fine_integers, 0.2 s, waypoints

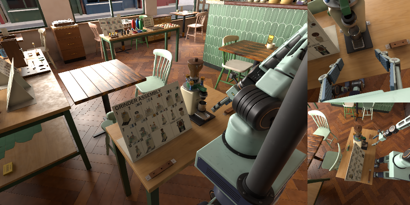R 299 -259 162, 50 1 -87, 0 -100 0, 100. Base. Camera -136 486 734, 68 -46 -57, -58 -82 -3
29895,-25887,16166,-30305,-44,-8109,10042,0,0,0

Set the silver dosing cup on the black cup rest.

done
